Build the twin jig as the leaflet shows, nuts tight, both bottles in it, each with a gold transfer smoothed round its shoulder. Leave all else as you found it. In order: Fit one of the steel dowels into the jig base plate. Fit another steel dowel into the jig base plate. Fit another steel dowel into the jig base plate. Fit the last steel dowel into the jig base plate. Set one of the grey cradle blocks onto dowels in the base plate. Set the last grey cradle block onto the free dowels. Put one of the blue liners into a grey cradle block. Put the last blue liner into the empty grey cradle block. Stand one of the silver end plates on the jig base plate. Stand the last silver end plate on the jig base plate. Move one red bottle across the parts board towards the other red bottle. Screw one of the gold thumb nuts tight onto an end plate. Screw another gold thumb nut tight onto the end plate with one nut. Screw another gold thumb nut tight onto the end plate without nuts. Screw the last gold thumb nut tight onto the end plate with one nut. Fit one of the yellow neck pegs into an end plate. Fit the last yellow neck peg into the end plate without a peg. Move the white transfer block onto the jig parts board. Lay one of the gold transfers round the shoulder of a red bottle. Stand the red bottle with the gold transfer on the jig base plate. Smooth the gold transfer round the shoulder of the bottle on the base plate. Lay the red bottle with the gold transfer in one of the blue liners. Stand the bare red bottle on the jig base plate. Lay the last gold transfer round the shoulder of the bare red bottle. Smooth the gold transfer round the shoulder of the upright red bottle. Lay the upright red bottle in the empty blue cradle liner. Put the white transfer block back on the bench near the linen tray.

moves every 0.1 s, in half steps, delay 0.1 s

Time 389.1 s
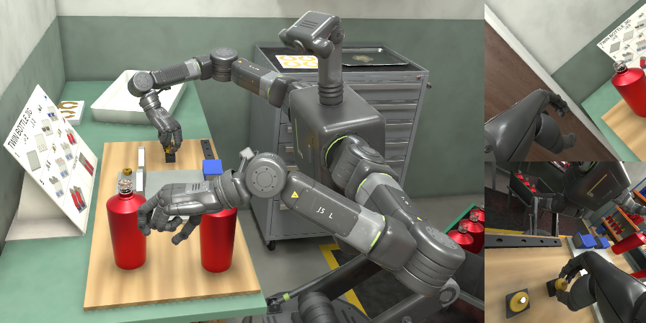C527 R451674606499600500583501444017t515529624i524562625m505560625r490541557l479540552e492618658 L471631430458591500591542502040t515481624i524425626m507426625r490460566l479461559e584627413

R514470439496502524500r499501499l500501499e507484505
R515480423495502532500t503524491i498487495m500490495r500502499e507488505
R516488414493500536500t503525491i498486495l500501499e503484499
R516490410493500536500
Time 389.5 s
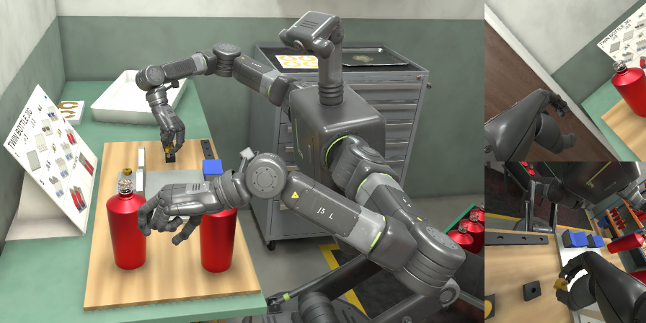C527 R453669591478597498580517443017t515530624i524562625m505560625r490543556l478541551e494615659 L471631430458591500591542502040t515481624i524425626m507426625r490460566l479461559e584627413

R518490409493502536500
R518490409493502538500
R518490411493502538500e485478476
R518492411493500538500e481472465
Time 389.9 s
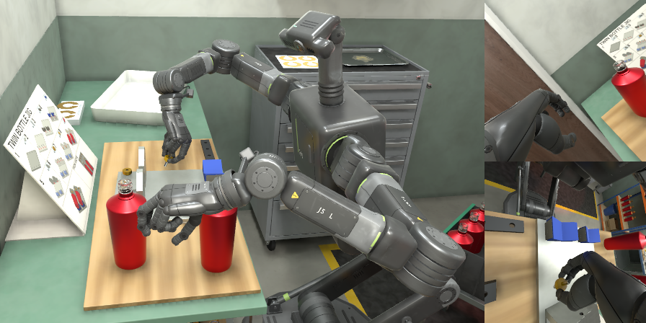C527 R455667571452588494572535441017t515529624i525562625m505560625r490543556l478542551e491611655 L471631430458591500591542502040t515481624i524425626m507426625r490460566l479461559e584627413

R517492413493500536500e477470458
R514494416493502536500e474470448
R512494426493502536500e478468449
R513496441493500538500
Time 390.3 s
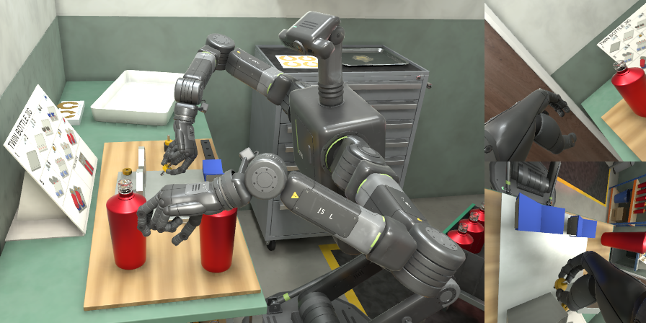C527 R457666553431572492560551438017t515530624i525562625m505560625r490543556l478542551e486604644 L471631430458591500591542502040t515481624i524425626m507426625r490460566l479461559e584627413

R511500457493500538500
R507502469493500536500
R505504474493502536500
R503504474495502538500
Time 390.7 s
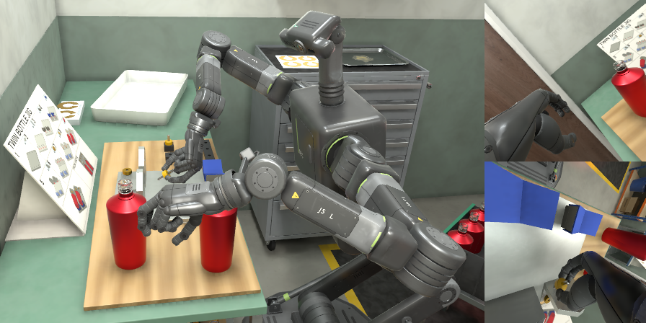C527 R458666545414551489545562436017t515530624i525562625m505560625r490543556l478542551e483603637 L471631430458591500591542502040t515481624i524425626m507426625r490460566l479461559e584627413

R503502474495500538500
R503502474495500538500
R505504474493502538500
R503504474493502536500
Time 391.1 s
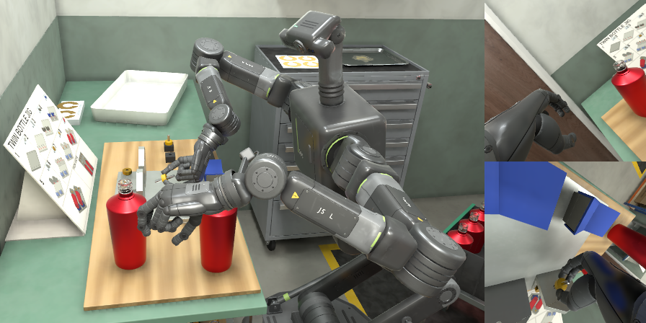C527 R458666538404525489526569433017t515530624i525562625m505560625r490543556l478542551e477608628 L471631430458591500591542502040t515481624i524425626m507426625r490460566l479461559e584627413

R503502474493500536500e478528443
R503502475495500537500
R497500480496500528500
R486500486496500516500
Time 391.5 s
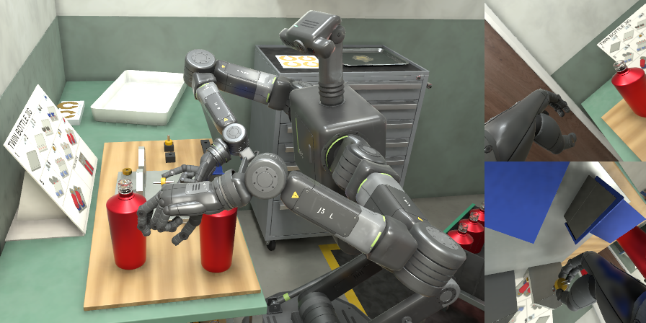C527 R458666533401501488509571430017t515530624i525562625m505560625r490543556l478542551e473614617 L471631430458591500591542502040t515481624i524425626m507426625r490460566l479461559e584627413

R481498495499500508500
R487498500
R496498501499500502500
hold
